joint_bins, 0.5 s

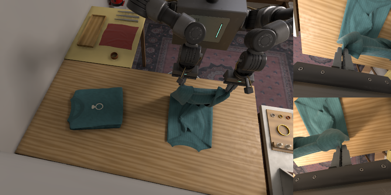R joints 132 11 -113 101 -68 37 -1, 490 -93 301, 2 0 -100, 0 -100 0, 4. L joints 137 16 -122 106 -61 38 -2, 489 139 302, 2 0 -100, 1 -100 0, 5. Torso joints 687. Base. Camera 960 -161 1016, -44 -11 -89, -19 98 -3

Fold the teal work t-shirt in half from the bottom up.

106 114 107 82 135 115 96 0 103 115 111 85 134 114 100 16 128 128 128 128
